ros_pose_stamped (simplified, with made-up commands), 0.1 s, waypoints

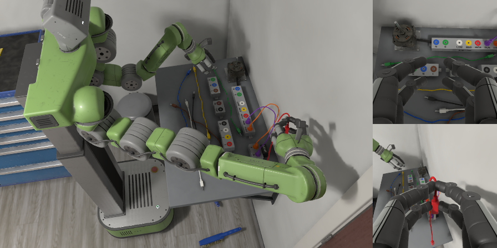R 654 -341 471, 24 88 -42, 97 -26 0, 0, tips 18 -4 147, 18 6 147, -18 11 146, -18 -11 146. L 524 192 214, 57 0 -82, -1 -100 0, 25, tips 18 20 147, 18 -20 147, -18 -20 147, -18 20 147. Base. Camera 330 -813 1246, 3 56 -82, 99 -14 -6
right_pose: {position: {x: 0.6537, y: -0.3412, z: 0.4705}, orientation: {x: -0.669, y: -0.511, z: -0.428, w: 0.329}}
right_gripper: {position: 0.0000}
right_thumb: {thumb_x: 0.0182, thumb_y: -0.0041, thumb_z: 0.1466}
right_index: {index_x: 0.0184, index_y: 0.0059, index_z: 0.1472}
right_middle: {middle_x: -0.0184, middle_y: 0.0110, middle_z: 0.1456}
right_ring: {ring_x: -0.0184, ring_y: -0.0110, ring_z: 0.1455}
left_pose: {position: {x: 0.5242, y: 0.1916, z: 0.2140}, orientation: {x: 0.954, y: -0.003, z: 0.298, w: 0.001}}
left_gripper: {position: 0.0246}
left_thumb: {thumb_x: 0.0184, thumb_y: 0.0204, thumb_z: 0.1465}
left_index: {index_x: 0.0184, index_y: -0.0202, index_z: 0.1468}
left_middle: {middle_x: -0.0184, middle_y: -0.0203, middle_z: 0.1468}
left_ring: {ring_x: -0.0184, ring_y: 0.0203, ring_z: 0.1470}
base: {forward: 0.0000, left: 0.0000, turn_left: 0.000}

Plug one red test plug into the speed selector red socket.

right_pose: {position: {x: 0.6543, y: -0.3411, z: 0.4702}, orientation: {x: -0.669, y: -0.511, z: -0.429, w: 0.329}}
right_thumb: {thumb_x: 0.0183, thumb_y: 0.0198, thumb_z: 0.1318}
right_index: {index_x: 0.0184, index_y: -0.0291, index_z: 0.1233}
right_middle: {middle_x: -0.0184, middle_y: -0.0207, middle_z: 0.1271}
right_ring: {ring_x: -0.0184, ring_y: 0.0204, ring_z: 0.1271}
left_pose: {position: {x: 0.5244, y: 0.1915, z: 0.2135}, orientation: {x: 0.955, y: -0.003, z: 0.298, w: 0.001}}
left_gripper: {position: 0.0242}
left_index: {index_x: 0.0184, index_y: -0.0204, index_z: 0.1469}
left_middle: {middle_x: -0.0184, middle_y: -0.0201, middle_z: 0.1470}
left_ring: {ring_x: -0.0184, ring_y: 0.0201, ring_z: 0.1471}
base: {forward: 0.0005, left: 0.0003, turn_left: 0.000}
